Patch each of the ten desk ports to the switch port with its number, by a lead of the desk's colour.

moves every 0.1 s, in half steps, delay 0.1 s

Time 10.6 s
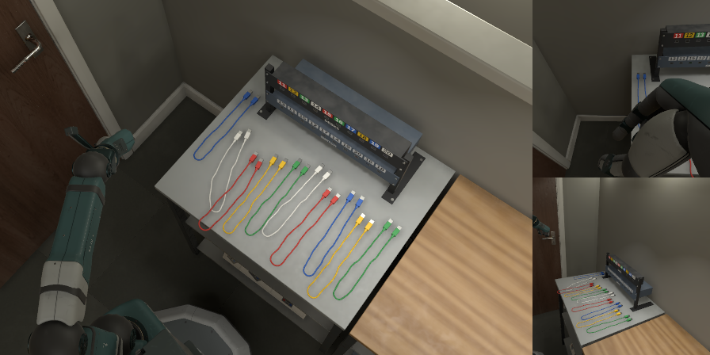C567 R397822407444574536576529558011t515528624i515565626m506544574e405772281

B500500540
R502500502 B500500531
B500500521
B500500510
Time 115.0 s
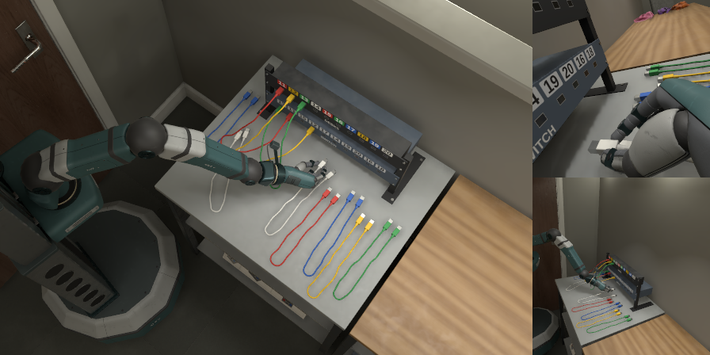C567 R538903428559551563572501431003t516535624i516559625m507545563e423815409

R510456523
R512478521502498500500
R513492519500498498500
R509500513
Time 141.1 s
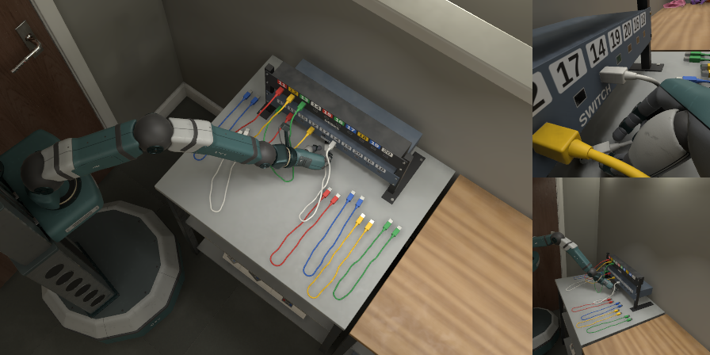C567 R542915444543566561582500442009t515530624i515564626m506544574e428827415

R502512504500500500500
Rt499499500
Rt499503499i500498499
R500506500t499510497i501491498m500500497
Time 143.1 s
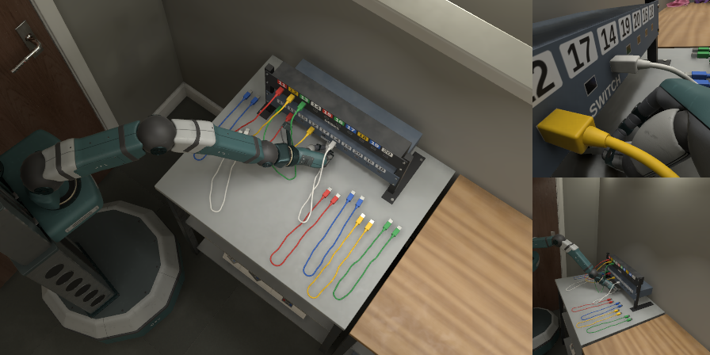C567 R544917447543566562582500443000t517538623i516559624m507544564e429830416

Rm500501498
Rt500513495i502487495
R498502498
R491496489
R482488479500502500500
R470474468504506500500t500511497i502489497
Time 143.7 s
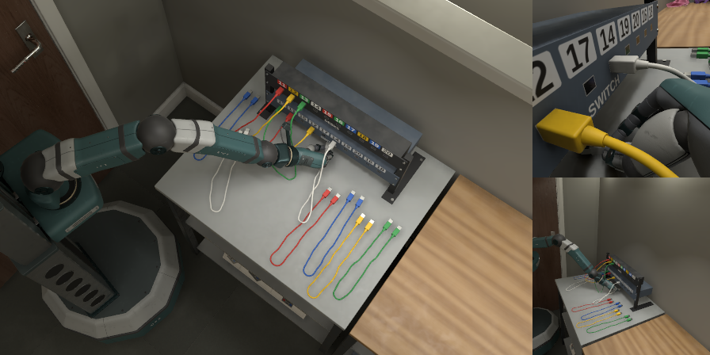C567 R543917446543566562582500443000t516538623i516559624m507545563e428829416

R461462463506508500500t500506499i501494499
R456440467510510499500t500504499i501496499
R460422477512510499500t500506498i501493498
R467410487514510499500t500509497i501491497
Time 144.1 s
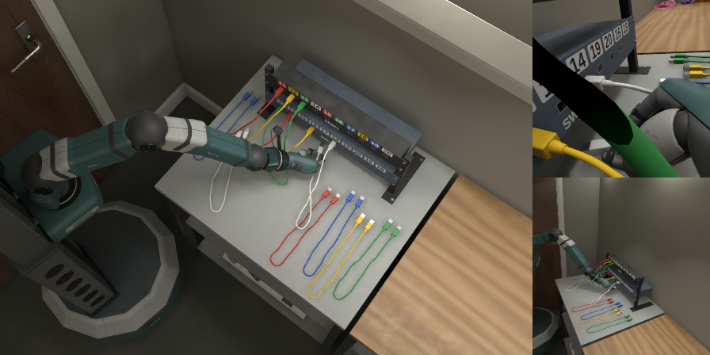C567 R535909439547563562579502439000t516537623i516559625m507545563e424817413

R476406496514508501500t500511497i501489497
R482402503512506501500t501512496i502488496
R482400505512506499500t501510497i502490497
R481402509514506499500t500506498i501494498
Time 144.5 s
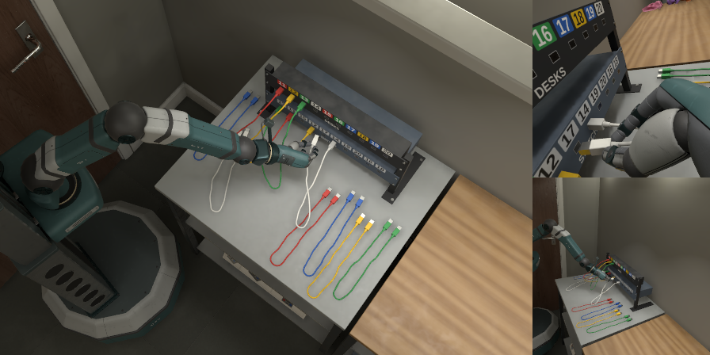C567 R529886437551556565575508434000t516538623i516559625m507545563e412799411

R483408515514504499500
R486432525510502501500i501493498
R489458533508498501500
R501482534
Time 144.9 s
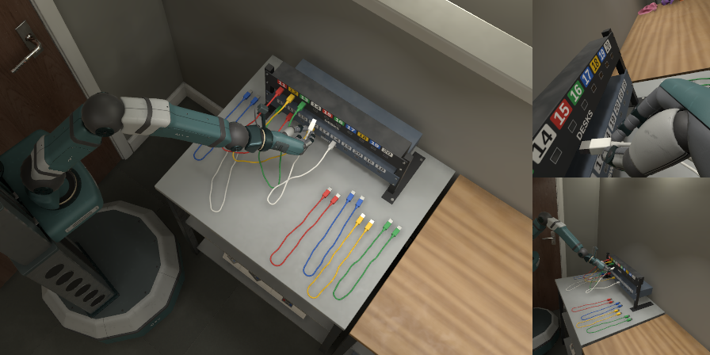C567 R526871440553550568573513433000t516537623i516559625m507545563e405793411

R510494529502496500500
R509500517
hold
Rt500508498i501491497
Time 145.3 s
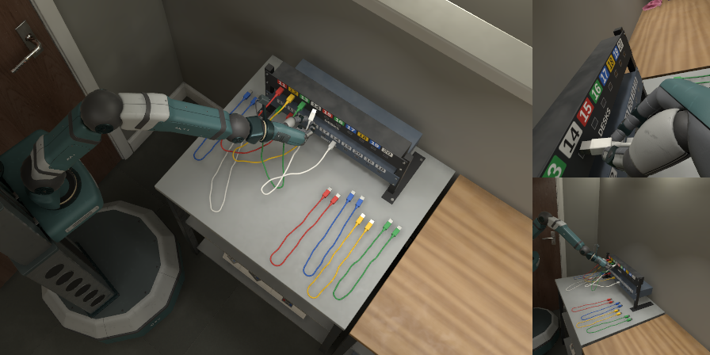C567 R527868445552549570574515435000t516538623i516560625m507545563e405793412

Rt501510497i502489496
Rt501512496i502488495
Rt501513495i502486495
Rt502515494i503484494
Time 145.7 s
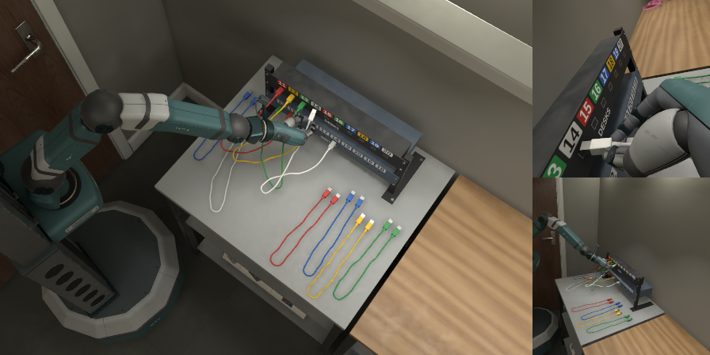C567 R527868445552549570574515435000t515538624i516559625m507545563e405793412

Rt502516494
hold
R502498504496498504500i502483494
R504498504491496507500
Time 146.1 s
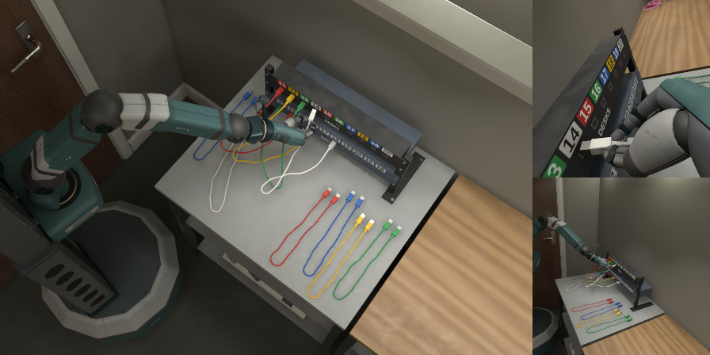C567 R527868445552549570574515435000t515539623i517559625m507545563e405793412

R504496504487494513500
R506496504485492517500
R506496504485492515500
R504498504487492513500
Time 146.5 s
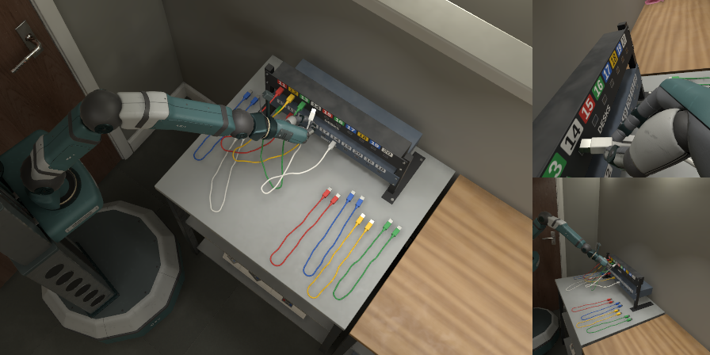C567 R527868446543560567576517437000t515539623i516560625m507545563e405793413

R504498504491494509500
R504498502493496508500
hold
hold
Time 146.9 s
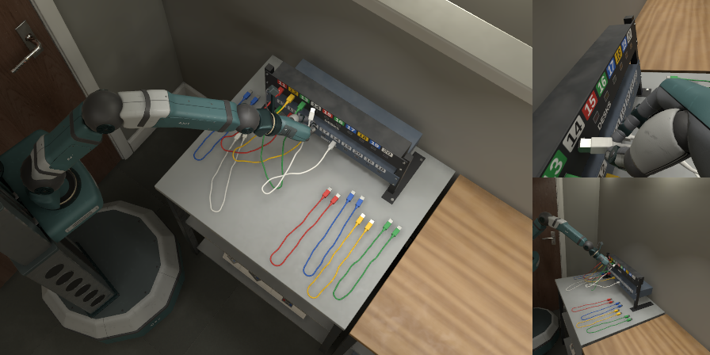C567 R528868446537567565577518438000t513540623i516558625m507545563e406794413

Rt503508498i502490497
R500500500t502503500i501496499
Rt501499501i500501500m500500502
Rt501502500i500498500
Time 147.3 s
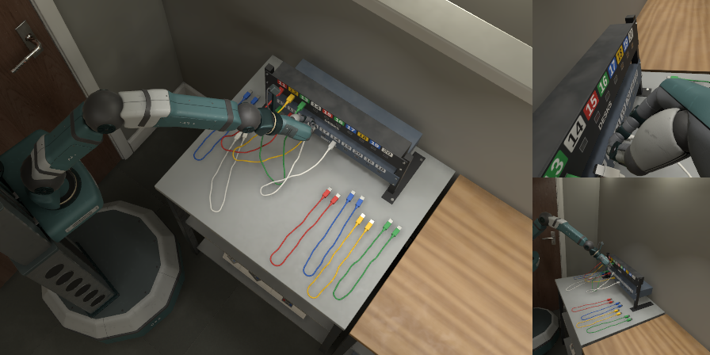C567 R528868446536567565577518438000t515543622i517553624m507545563e406794413

Rt500499502i499501502m499499511
Rt500500502i499500502
Rt501501501i500497501
Rt501504499i501495499m500500502
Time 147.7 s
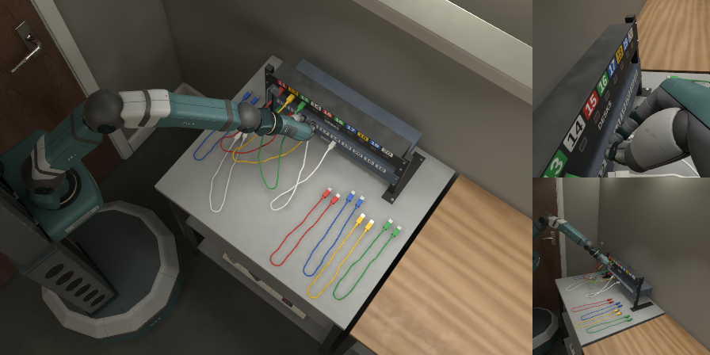C567 R528868446536567565577518438000t514542624i516555626m506544572e406794413

Rt502512496i502487495m500500498
Rt502514495i503486494m500500497
Rt501505498i501495498m500500497
Rt501504499i501497499m501500497
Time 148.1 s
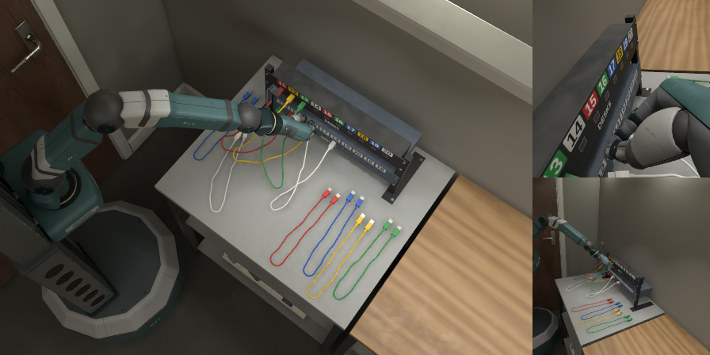C567 R528868446536567565577518438000t515543624i517552625m506544572e406794413

Rt501503499m501500497
Ri500496499m500500497
hold
hold
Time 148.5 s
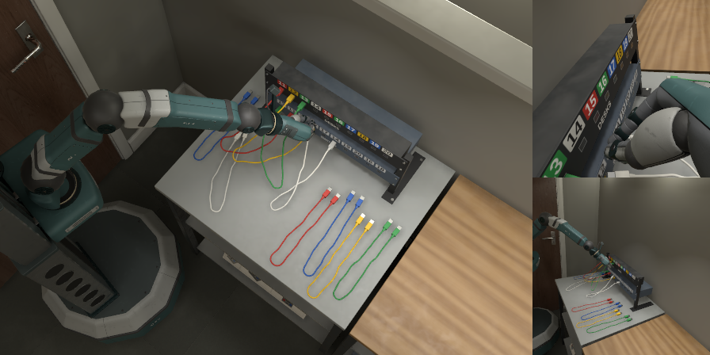C567 R528868446536567565577518438000t515542624i517554626m506544568e406794413

hold
Rm500500501
hold
R500504500500500498500t501501499i501499499
R498510498503500492500t500493500i500505500m500500503
R496518496505502486500t500486500i499512500m500500505
